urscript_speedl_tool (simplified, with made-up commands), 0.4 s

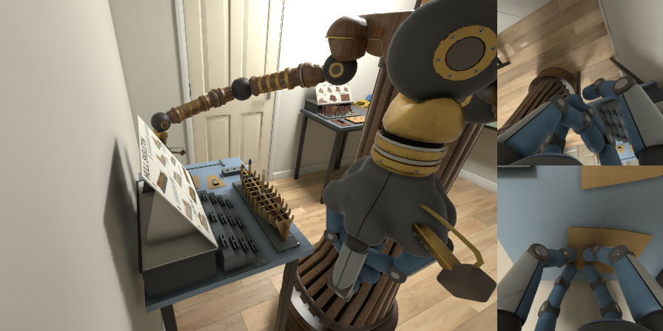R -415 621 955, -19 98 -7, -37 -14 -92, 23, tips 0 -21 178, 21 0 179, 0 22 179, -21 0 179. L 161 288 212, 1 100 0, -73 1 -68, 6, tips 0 19 170, -25 0 113, -1 -7 177, 15 0 151. Base. Camera 645, 2 49 87, 100 -4 0

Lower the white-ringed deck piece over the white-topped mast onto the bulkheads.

right: speedl(in_tool([0.015, 0.025, -0.035, 0.05, 0.07, 0.05]), a=5)
right: rq_move(198)
right: set_thumb([0.000, -0.026, 0.001])
right: set_index([0.025, 0.000, 0.000])
right: set_middle([0.000, 0.015, -0.003])
right: set_ring([-0.018, 0.000, -0.003])
left: speedl(in_tool([-0.002, 0.000, 0.000, 0.00, 0.00, 0.00]), a=5)
left: rq_move(247)
left: set_thumb([0.000, -0.002, -0.003])
left: set_index([0.000, 0.000, 0.000])
left: set_middle([0.000, 0.000, 0.000])
left: set_ring([0.000, 0.000, 0.000])
set_base([0.000, 0.000, 0.000])
